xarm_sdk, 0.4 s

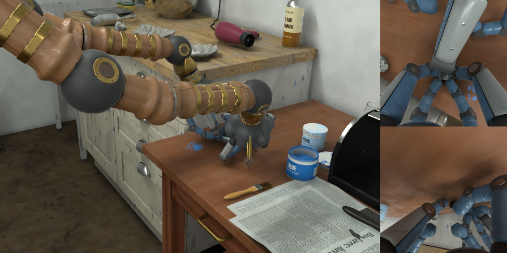R 894 -225 21, 39 48 -78, -20 88 44, 14, tips 0 0 179, 34 0 132, 0 34 132, -34 0 132. L 861 -127 31, 37 -24 -90, -50 -87 2, 20, tips 0 21 177, 21 -1 178, 0 -19 176, -20 0 177. Camera 148 -1054 602, 50 75 -43, 84 -54 2
right.set_servo_cartesian([894.4, -225.4, 20.5, 150.7, 26.1, 179.1])
right.set_gripper_position(63)
right.move_thumb(0.0, 0.1, 178.6)
right.move_index(34.5, -0.1, 131.9)
right.move_middle(0.2, 34.2, 132.4)
right.move_ring(-34.0, 0.0, 132.5)
left.set_servo_cartesian([860.8, -126.5, 30.8, 178.5, -26.2, -29.3])
left.set_gripper_position(87)
left.move_thumb(0.0, 20.9, 177.3)
left.move_index(21.2, -1.3, 177.7)
left.move_middle(-0.3, -18.8, 175.8)
left.move_ring(-19.7, -0.5, 176.7)

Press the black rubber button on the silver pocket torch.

right.set_servo_cartesian([896.0, -231.6, 35.2, 150.8, 26.0, 179.1])
right.set_gripper_position(62)
right.move_thumb(0.0, 0.2, 178.3)
right.move_index(34.4, -0.3, 131.5)
right.move_middle(0.2, 34.4, 132.8)
right.move_ring(-33.4, 0.2, 132.5)
left.set_servo_cartesian([860.4, -126.3, 38.7, 178.5, -25.9, -29.2])
left.set_gripper_position(282)
left.move_thumb(0.0, 42.4, 179.1)
left.move_index(42.6, 0.1, 179.0)
left.move_middle(-0.3, -42.4, 179.0)
left.move_ring(-42.9, -0.1, 179.4)
